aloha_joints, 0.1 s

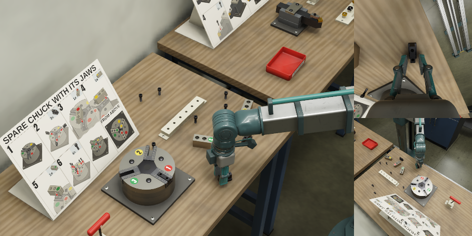R joints 51 81 108 77 0 -81 -19, 452 -494 29, 0 0 -100, 53 85 0, 28. Torso joints 687. Base. Camera 1376 56 1390, -55 -43 -72, -61 79 -1
[0.888, 1.414, 0.108, 0.077, 0.001, -1.415, -0.335, 0.29, 0.687, 0.000, 0.000, 0.000]

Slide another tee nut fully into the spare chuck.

[0.888, 1.414, 0.108, 0.077, 0.001, -1.415, -0.335, 0.00, 0.687, 0.000, 0.000, 0.000]
